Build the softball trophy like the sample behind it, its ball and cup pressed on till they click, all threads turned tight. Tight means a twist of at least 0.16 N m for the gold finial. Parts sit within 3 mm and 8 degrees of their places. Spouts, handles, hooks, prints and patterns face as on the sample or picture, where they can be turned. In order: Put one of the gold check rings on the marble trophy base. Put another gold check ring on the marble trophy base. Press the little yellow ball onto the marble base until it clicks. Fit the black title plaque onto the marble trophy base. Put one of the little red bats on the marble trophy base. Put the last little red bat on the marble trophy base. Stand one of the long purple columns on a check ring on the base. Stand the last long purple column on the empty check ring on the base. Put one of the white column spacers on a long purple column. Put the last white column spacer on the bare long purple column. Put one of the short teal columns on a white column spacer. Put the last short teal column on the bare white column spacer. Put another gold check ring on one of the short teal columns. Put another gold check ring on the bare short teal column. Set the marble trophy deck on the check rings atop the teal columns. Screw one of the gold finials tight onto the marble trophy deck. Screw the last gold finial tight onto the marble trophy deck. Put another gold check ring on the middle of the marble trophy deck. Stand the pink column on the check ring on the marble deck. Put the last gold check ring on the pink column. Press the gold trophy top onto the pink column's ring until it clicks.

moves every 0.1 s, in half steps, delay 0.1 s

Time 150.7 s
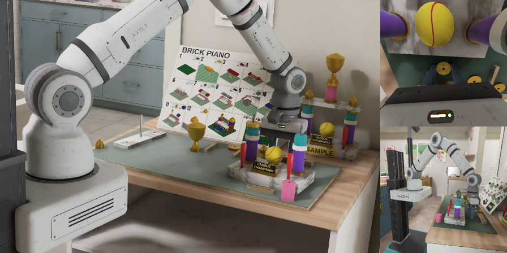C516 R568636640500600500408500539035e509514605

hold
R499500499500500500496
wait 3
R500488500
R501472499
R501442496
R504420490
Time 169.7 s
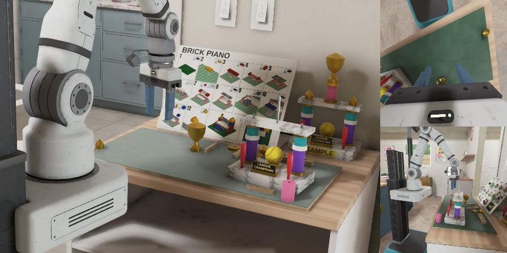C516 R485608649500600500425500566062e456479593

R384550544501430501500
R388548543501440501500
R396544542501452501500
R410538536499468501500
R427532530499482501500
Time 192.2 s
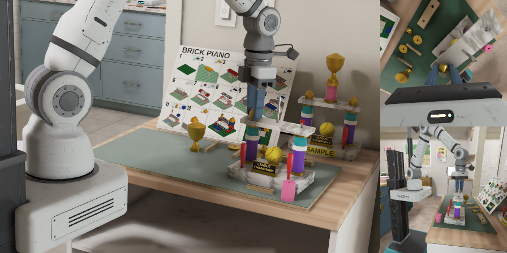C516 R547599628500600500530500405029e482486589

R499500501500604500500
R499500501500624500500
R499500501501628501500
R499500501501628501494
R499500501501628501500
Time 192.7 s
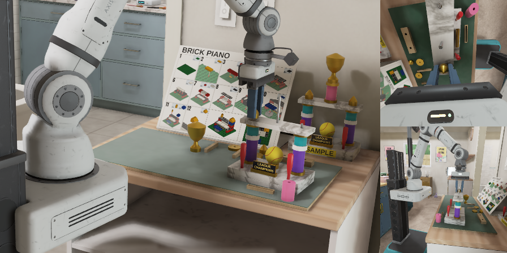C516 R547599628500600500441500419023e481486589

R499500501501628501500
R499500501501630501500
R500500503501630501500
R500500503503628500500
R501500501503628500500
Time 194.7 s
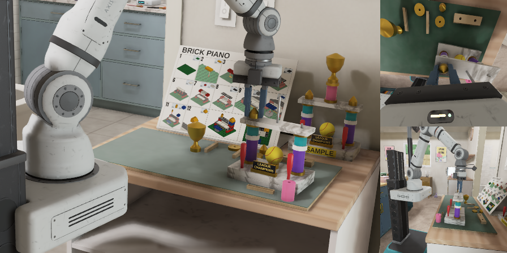C516 R547599629500600500593500463023e482486589

R499500499500580500500
R499498499500534500500
hold
hold
R499498499500486500510
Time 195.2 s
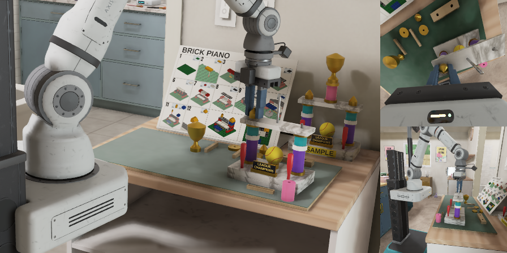C516 R547599629500600500566500425023e481486589

R499498499500466500506
R499498499500428500500
R500500500500394500500
R500500500500376497500
R500500500500372497500
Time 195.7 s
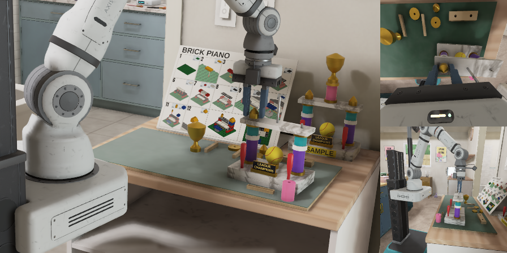C516 R547599628500600500596500471029e482486589

R500498500499372499500
R501500501500372500500
R501500501500372500500
R499500499500372500500
R499498499499372499500
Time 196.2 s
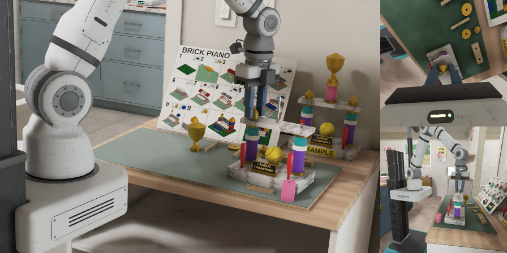C516 R547599629500600500568500573029e481486589

R500500500499372499500
R500500500499370499500
R500500500499370499500
R500500500499372499500
R500500500500372500500
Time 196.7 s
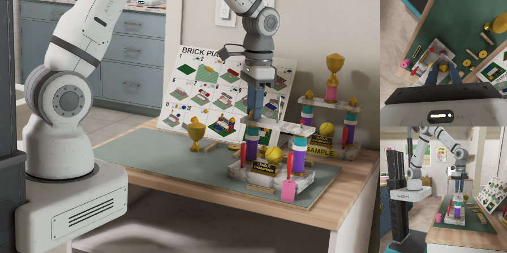C516 R547599628500600500464500593029e481486589

R500500500500372500500
R500500500499372499500
R500500500499372499500
R500498500499370499500
R500498500500370500500
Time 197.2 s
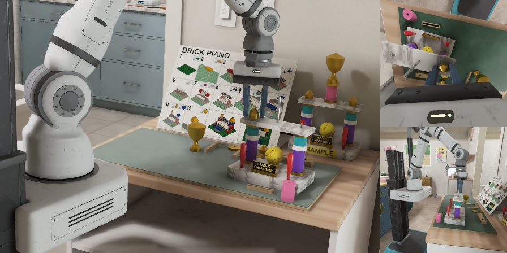C516 R547599629500600500400500509029e481486589

R500500500500372500500
R499500499500372500500
R500500500500372497500
R499500499500372497500
R500500500499372499500
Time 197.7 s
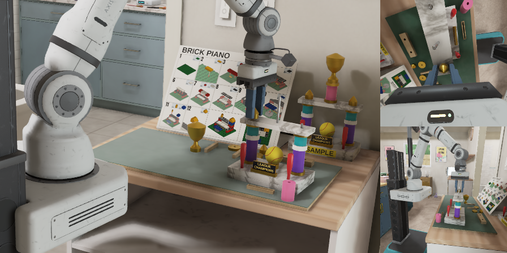C516 R547599629500600500448500414029e481486589

R500500500499370499500
R500498500500378500500
R499498499500422500500
R500498500500468500500
R500500500
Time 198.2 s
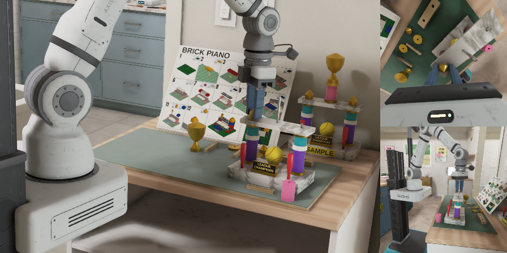C516 R547599628500600500535500406029e481486589

R500500500
hold
R500500500500508500484
R500500500500520500500
R500500500500550500500
R500500500500588500500
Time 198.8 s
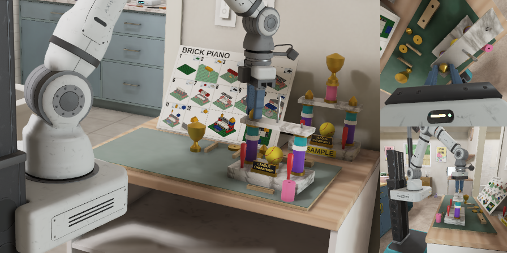C516 R547599628500600500531500405027e481486589

R500500500501616501500
R500500500501626501500
R500500500501628501500
R500500500501630501500
R500500500501612501500
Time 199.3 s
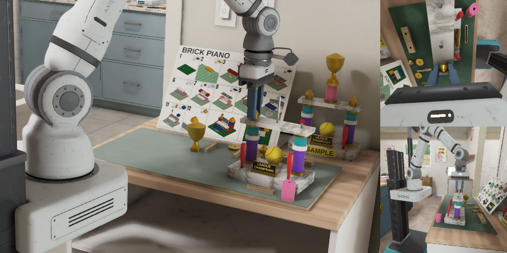C516 R547599628500600499442500419023e481486589

R500500500501580501500
R500500500503554500500
R500500500503544500500
R500500500501542501500
R500500500501542501500
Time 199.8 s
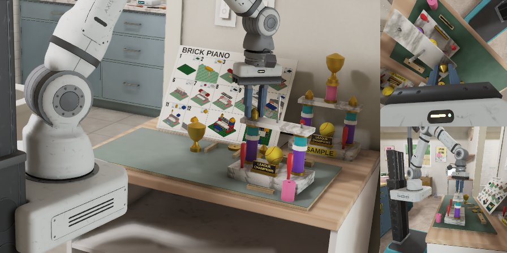C516 R547599628500600499403500474023e481486589

R500500500501560501500
R500500500501592501500
R500500500503616500500
R500500500503626500500
R500500500503628500500
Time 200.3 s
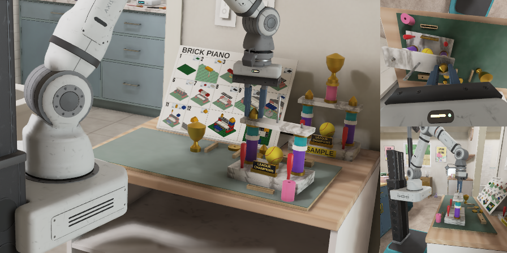C516 R547599628500600499408501538023e481486589

R500500500501630501500
R500500500503612500500
R500500500503580500500
R500500500503554500500
R500500500503544500500
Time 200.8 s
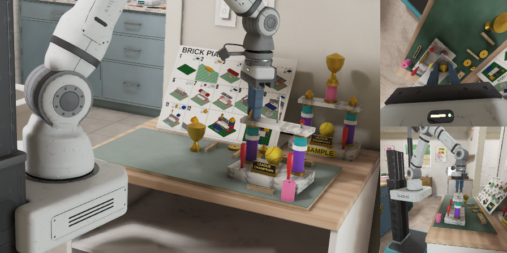C516 R547599628500600499480501598023e482486589

R500500500503542500500
R500500500503542500500
R500500500503560500500
R500500500503592500500
R500500500503616500500
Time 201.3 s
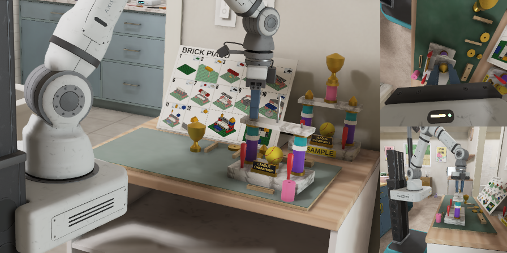C516 R547599628500600499522501598023e482487589

R500500500504626498500
R500500500504628498500
R500500500504628498500
R500500500501628499500
R500500500501630499500
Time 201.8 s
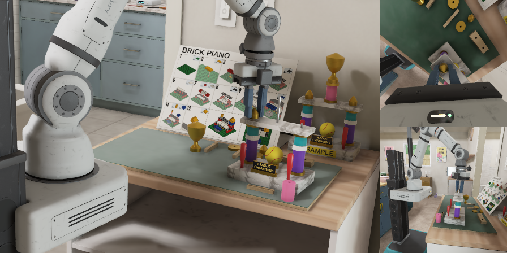C516 R547599628499600499596501529023e482487589

R500500500501612499500
R500500500501580499500
R500500500501554499500
R500500500501544499500
R500500500501542499500
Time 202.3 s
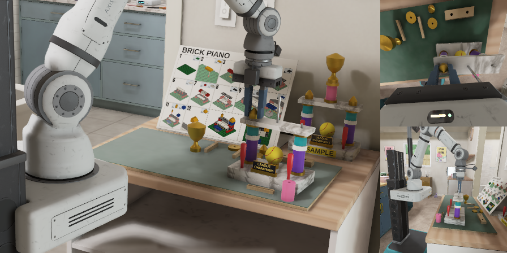C516 R547599628499600500585500448023e482487589

R500500500501542499500
R500500500501532499500
R500500500501516499500
hold
hold
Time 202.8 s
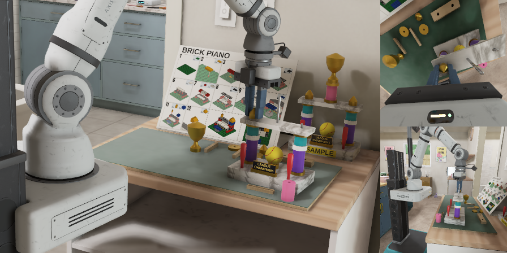C516 R547599628499600500567500426023e482486589

R500500500501486499510
R500500500501468499507
R500500500501432499500
R500500500500400497500
R500500500500380497500
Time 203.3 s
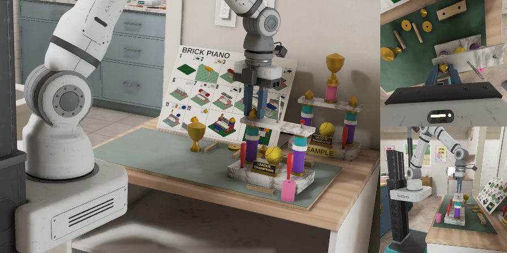C516 R547600628500600500582500443030e482486589

R500498500499376499500
R500498500500376500500
R500500500500376500500
R500500500500376500500
R500500500499376499500
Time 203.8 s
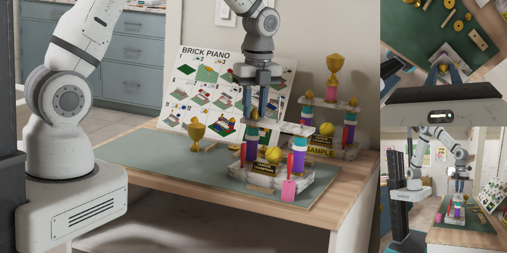C516 R547599628500600500590500543030e481486589

R500500500499376499500
R500500500499374499500
R500500500500374500500
R500500500500376500500
R500500500500376500500
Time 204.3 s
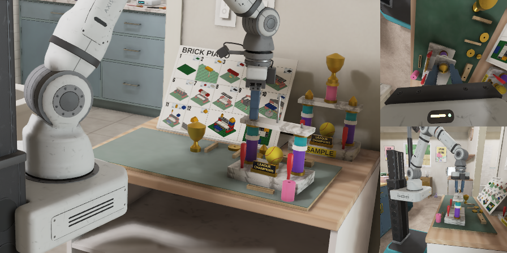C516 R547600629500600500504500600030e482486589

R500498500499376499500
R500498500499376499500
R500500500499376499500
R500500500500376500500
R500500500500376500500
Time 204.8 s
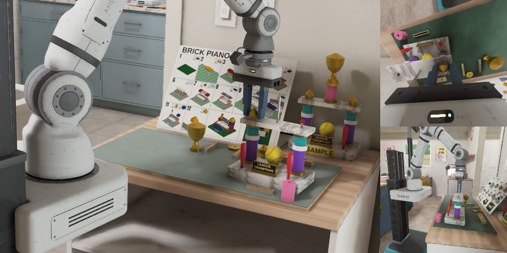C516 R547599629500600500414500551030e482486589

R500500500499376499500
R500500500500384497500
R500500500500424500500
R499498499500468500500
hold
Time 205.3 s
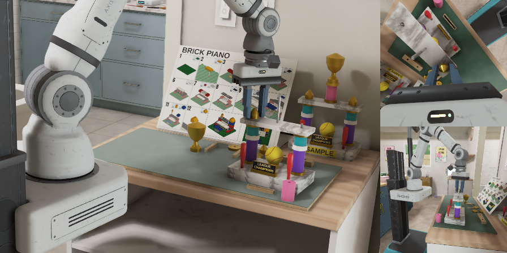C516 R547600629500600500409500459030e482486589

hold
R500500500
R500500500500508500483
R500500500500520500500
R500500500500548500500
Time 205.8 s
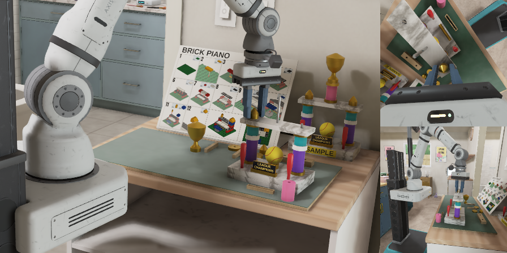C516 R547600629500600500409500458029e481486589

R500500500501586501500
R500500500501612501500
R500500500501622501500
R500500500501608501500
R500500500501578501500
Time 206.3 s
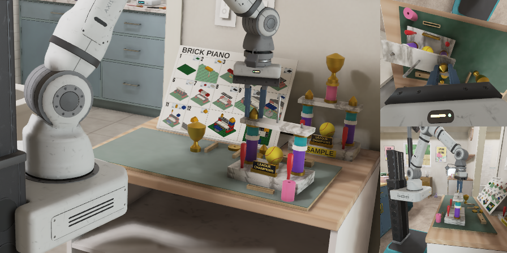C516 R547600629500600500404500529022e481486589

R500500500501552501500
R500500500501542501500
R500500500501542501500
R500500500501542501500
R500500500501558501500
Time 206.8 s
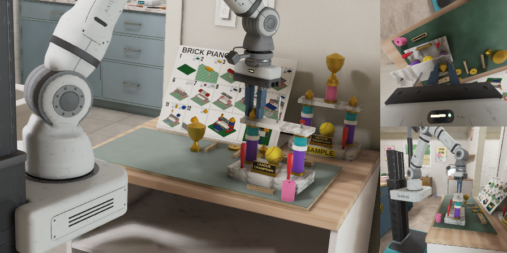C516 R547600629500600499432501573022e482486589

R500500500501588501500
R500500500503612503500
R500500500504622501500
R500500500504624501500
R500500500504624501500
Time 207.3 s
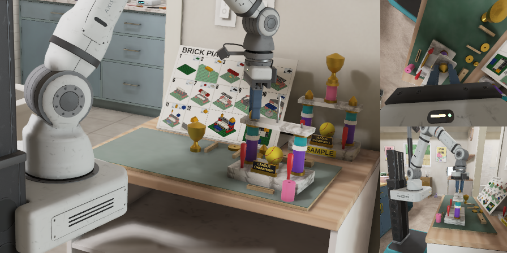C516 R547600628500600499502501600022e482487589

R500500500503624500500
R500500500503624500500
R500500500504624498500
R500500500504624498500
R500500500504626498500
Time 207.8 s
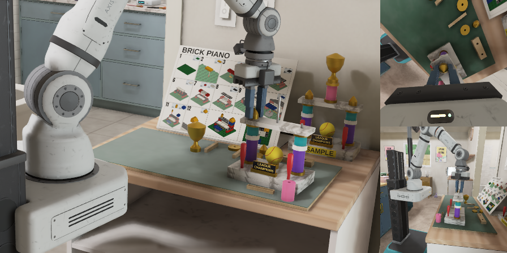C516 R547600628499600498589501546022e482487589

R500500500504626498500
R500500500501624499500
R500500500501624499500
R500500500501598499500
R501500501501552499500
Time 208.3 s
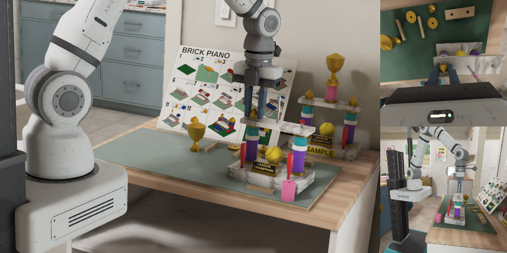C516 R547600628499600500582500443022e482487589

hold
hold
hold
R501500501501488499510
R501500501501468499507
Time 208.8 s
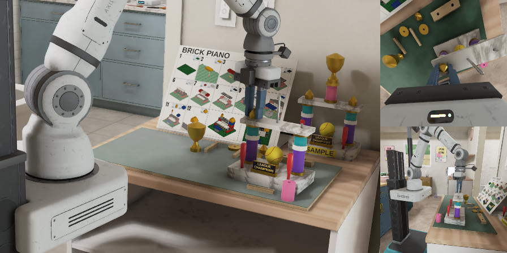C516 R547600628499600500567500426022e482487589

R501500501500432497500
R500500500500400497500
R499500499499380499500
R499498499500376500500
R500500500500376500500
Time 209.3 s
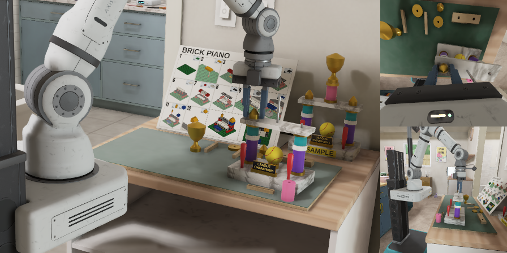C516 R547600628500600500598500480029e482486589

R500500500500376500500
R500500500499376499500
R500500500499376499500
R500500500500376500500
R500498500500376500500
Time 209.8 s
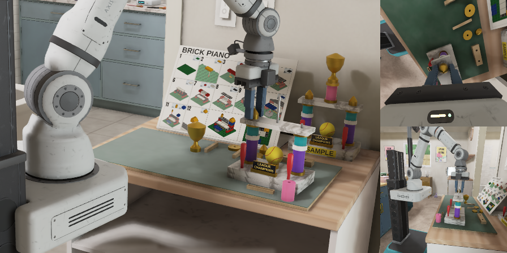C516 R547600628500600500564500577029e482486589

R500498500500378500500
R500500500499376499500
R500500500499376499500
R500500500499376499500
R500500500500376500500
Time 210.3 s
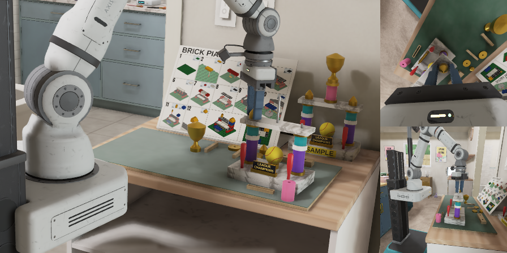C516 R547600628500600500463500593029e482487589

R500500500500376500500
R500500500500376500500
R500500500499384499500
R500500500499424499500
R500500500
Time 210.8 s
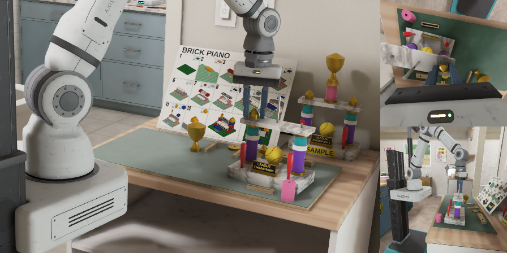C516 R547600629500600500401500513029e482487589

hold
hold
R500498500500514500484
R500498500501532501500
R500500500501568501500
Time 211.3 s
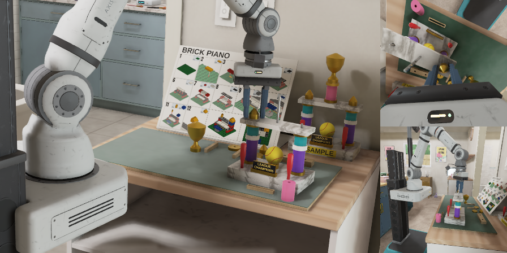C516 R547600629500600499400500502029e482487589

R500500500500600500500
R500500500500620500500
R500500500501618501500
R500500500500470500500
hold
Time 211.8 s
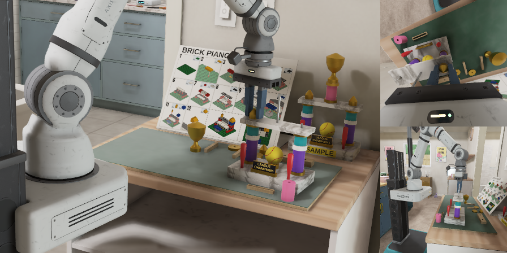C516 R547600629500600500432500574022e482486589

hold
hold
hold
R500500500500522500500
R500500500500538500500
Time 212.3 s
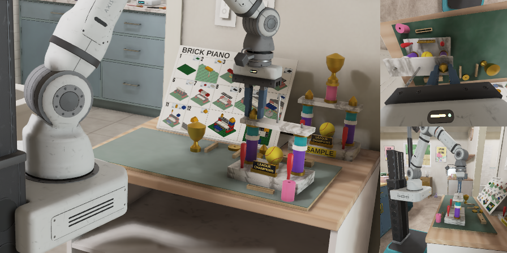C516 R547600629500600500412500548022e482487589

R500500500500534500500
hold
hold
hold
R500500500500522500500
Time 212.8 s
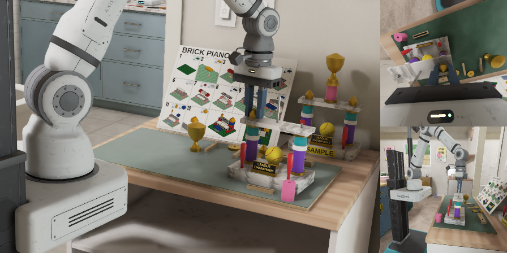C516 R547600629500600500422500563022e482486589

R500500500500540500500
R500500500500534500500
hold
hold
hold
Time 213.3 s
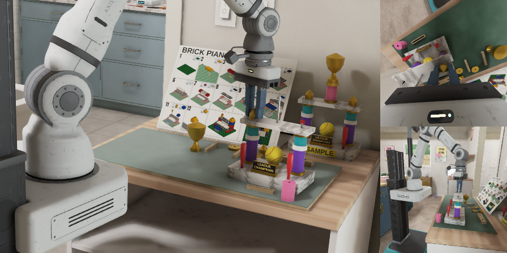C516 R547600629500600500435501576022e482487589

R500500500500504500512
hold
hold
hold
hold
hold
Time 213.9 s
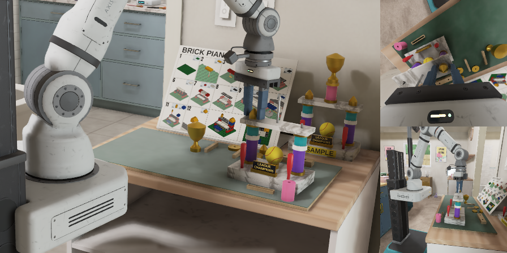C516 R547600629500600500436501577034e482487589

R500486500500500500504
R500472500
R500460500
R500460503
R505468515500498500500
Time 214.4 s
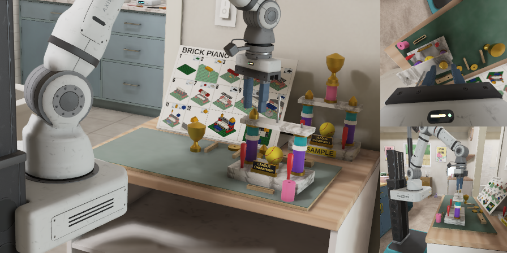C516 R547594629500600500436501577038e480485588

R511484532500496500500
R520506557500492500500
R526524577500486500500
R529540591500482500500
R531552593500478500500
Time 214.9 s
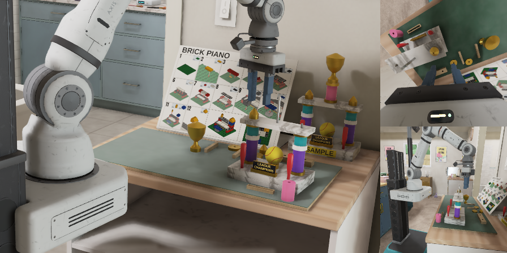C516 R552594641500600499431501572038e483488593

R529562588501476501500
R528570584503476500500
R525576576501478499500
R522580564501478499500
R517578546501484499500
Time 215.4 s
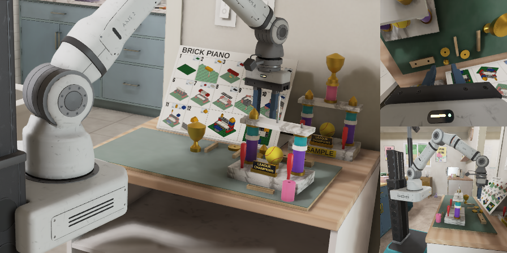C516 R558611662500600499418500557038e495504609

R509568528501490499500
R503548514
R502530507500498500500
R501514501
hold
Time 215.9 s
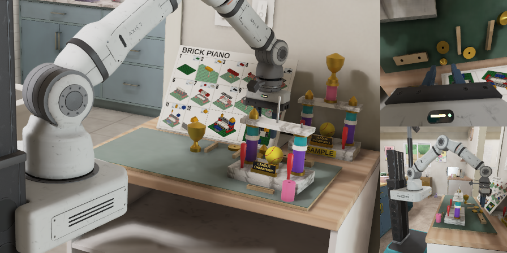C516 R560625668500600499414500551038e500515617

R500500497
hold
hold
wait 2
R500512500
R499526499
